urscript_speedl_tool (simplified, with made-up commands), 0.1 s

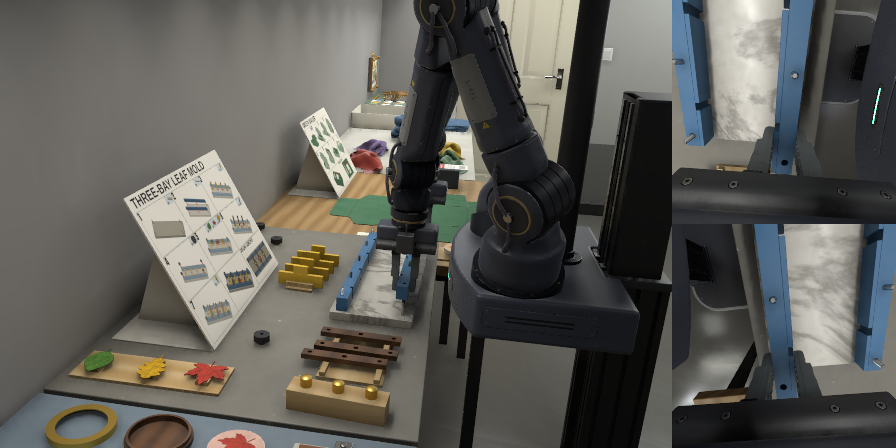R 218 492 1482, 0 100 0, -98 0 21, 22. L 147 493 1151, 0 100 0, 98 0 -21, 22. Base. Camera 570, 1 31 95, 100 -3 0

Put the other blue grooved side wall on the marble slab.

right: speedl(in_tool([0.002, -0.002, 0.017, 0.00, 0.00, 0.00]), a=5)
right: rq_move(255)
left: speedl(in_tool([-0.001, 0.002, 0.025, 0.00, 0.00, 0.00]), a=5)
left: rq_move(255)
set_base([0.000, 0.000, 0.00])
